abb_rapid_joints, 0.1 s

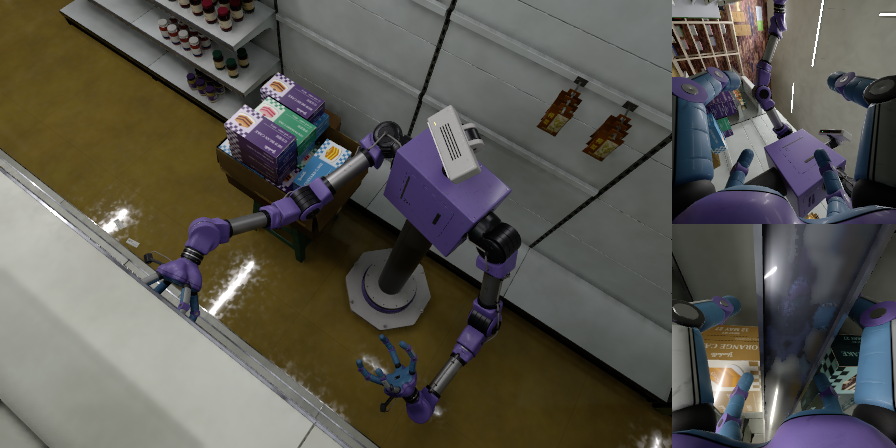R joints 68 5 55 -148 55 -11, 983 -190 1376, 88 46 -8, -35 54 -77, 152, tips 0 -86 179, 86 0 179, 0 86 179, -86 0 179. L joints 7 27 73 -74 122 -96, 510 267 1045, 4 -85 52, 62 43 65, 153, tips 0 86 179, 86 0 179, 0 -86 179, -86 0 179. Camera 803 264 2510, -31 -29 -91, -76 65 5
T_ROB_R: MoveAbsJ [67.9,5.1,55.0,-148.1,55.5,-11.1], vmax, fine, tool0;
T_ROB_R: g_MoveTo 152.4;
T_ROB_R: Set_thumb [0.0,-85.8,178.8];
T_ROB_R: Set_index [85.9,0.2,178.9];
T_ROB_R: Set_middle [-0.2,86.2,179.0];
T_ROB_R: Set_ring [-85.6,-0.5,178.7];
T_ROB_L: MoveAbsJ [7.4,26.8,72.6,-74.4,122.2,-96.5], vmax, fine, tool0;
T_ROB_L: g_MoveTo 152.7;
T_ROB_L: Set_thumb [0.0,86.0,178.7];
T_ROB_L: Set_index [86.2,-0.2,178.8];
T_ROB_L: Set_middle [-0.5,-86.3,178.8];
T_ROB_L: Set_ring [-85.7,-0.4,178.9];

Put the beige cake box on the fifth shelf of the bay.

T_ROB_R: MoveAbsJ [66.4,5.8,58.2,-149.1,57.1,-10.0], vmax, fine, tool0;
T_ROB_R: g_MoveTo 151.9;
T_ROB_R: Set_thumb [0.0,-86.1,178.8];
T_ROB_R: Set_index [85.7,0.2,178.9];
T_ROB_R: Set_middle [-0.3,86.2,179.1];
T_ROB_R: Set_ring [-85.6,-0.4,178.8];
T_ROB_L: MoveAbsJ [7.3,26.9,72.7,-74.3,122.1,-96.4], vmax, fine, tool0;
T_ROB_L: g_MoveTo 152.5;
T_ROB_L: Set_thumb [0.0,85.9,178.7];
T_ROB_L: Set_index [85.8,-0.3,178.9];
T_ROB_L: Set_middle [-0.5,-86.0,178.8];
T_ROB_L: Set_ring [-85.3,-0.4,178.9];
